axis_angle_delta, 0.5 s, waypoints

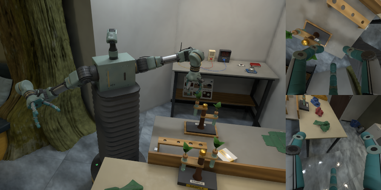R 288 -505 354, 83 33 -45, 34 -94 -6, 142, tips 0 -82 147, 71 41 147, -71 41 147. L 427 400 385, 3 -2 -100, 42 -91 3, 56, tips 0 36 147, 31 -18 147, -31 -18 147. Base. Camera 1378 -423 1058, -78 38 -50, 43 90 2

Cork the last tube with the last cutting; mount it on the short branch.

right position: -0.1 0.0 0.0; rotation: 0.25 -0.96 0.13 0.1
left position: 0.5 -1.5 0.1; rotation: -0.92 -0.40 -0.05 0.3; gripper: 5.6; thumb: 0.0 0.0 0.0; index: 0.1 0.0 0.0; middle: 0.0 0.0 0.0
base: 0.0 0.0 0.0
